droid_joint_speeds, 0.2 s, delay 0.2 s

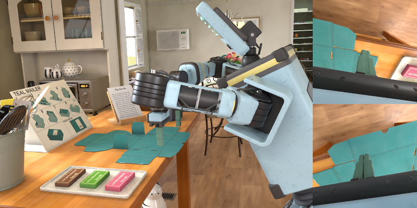R joints 130 33 -99 110 104 -77 66, 452 -89 980, -3 15 -99, -15 98 15, 0. L joints 139 46 -107 124 102 -83 83, 410 194 981, 0 3 -100, -14 99 3, 0. Torso joints 410. Base. Camera -121 1285 1365, 44 -88 -19, -90 -43 -5

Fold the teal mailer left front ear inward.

[-0.19, -0.01, -0.14, 0.02, -0.24, 0.19, 0.03, 0.95, -0.25, -0.10, -0.11, -0.01, -0.30, 0.19, 0.12, 1.00, -0.002, 0.000, 0.000, 0.00]
